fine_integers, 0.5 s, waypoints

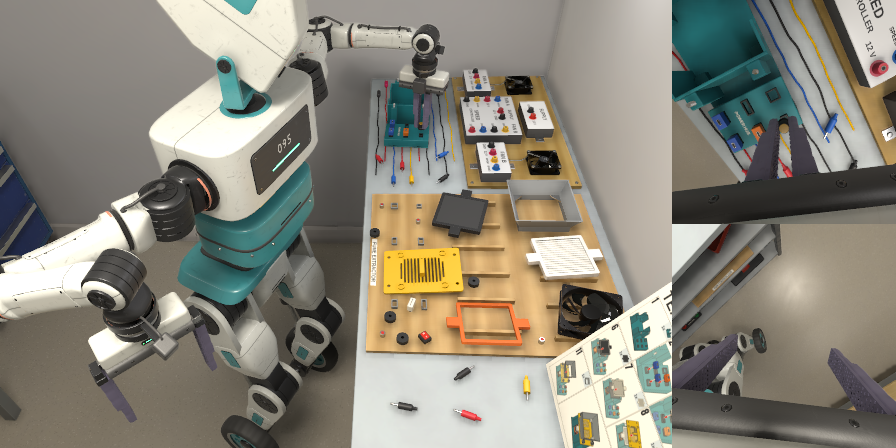R 220 -470 229, 0 0 -100, -40 -92 0, 128. L 211 580 76, 0 0 -100, 100 5 0, 14. Base. Camera 705 -711 993, -39 61 -69, 87 48 -6
21965,-47028,22900,-30736,6393,23,12800,21072,58007,7611,-21603,-22798,27,1369,0,0,0

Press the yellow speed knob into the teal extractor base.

21982,-46965,22925,-30737,6391,25,12800,21276,57955,5535,-21482,-22931,18,0,-10,3,0
